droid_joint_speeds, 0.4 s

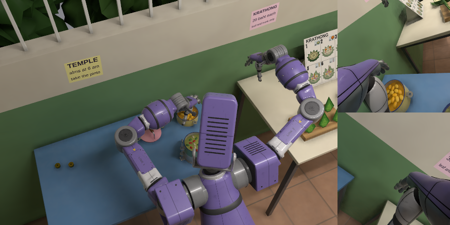R joints 13 114 34 80 108 -67 4, 544 -466 295, 0 0 -100, 100 0 0, 96, tips 15 -12 123, 21 106 124, 4 106 125, -13 107 122. L joints 134 17 -91 95 81 -57 30, 529 -116 153, 1 -1 -100, -59 80 -1, 96, tips 15 32 110, 21 -126 111, 4 -126 111, -13 -127 108. Torso joints 302. Base. Camera -403 379 1502, 57 -23 -79, -40 -92 -2

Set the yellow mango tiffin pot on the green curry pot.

[0.01, 0.00, 0.00, 0.01, -0.01, 0.00, 0.01, 0.00, 0.000, 0.000, 0.000, 0.000, 0.000, 0.000, 0.000, 0.000, 0.000, 0.000, 0.000, 0.000, -0.45, -0.48, 0.34, -1.44, 0.86, -0.18, -2.36, 0.00, 0.000, 0.000, 0.000, 0.000, 0.000, 0.000, 0.000, 0.000, 0.000, 0.000, 0.000, 0.000, 0.000, 0.000, 0.000, 0.000]
